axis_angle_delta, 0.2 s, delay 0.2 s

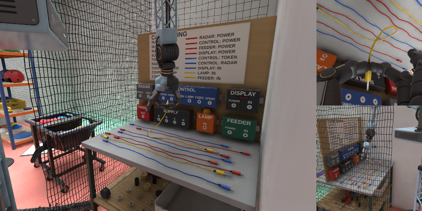R 597 285 190, 12 24 -96, -87 49 1, 0, tips 0 -12 158, 30 96 176, 0 8 161, -30 96 176. Base. Camera 228 -479 390, 38 90 -22, 92 -39 0

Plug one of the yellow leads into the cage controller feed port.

position: 5.0 -5.0 0.8; rotation: -0.33 0.17 -0.93 13.9; thumb: 0.0 1.2 -0.7; index: 0.0 -0.1 0.0; middle: 0.0 -1.9 -1.2; ring: 0.0 -0.2 0.1
base: 0.0 0.0 0.0
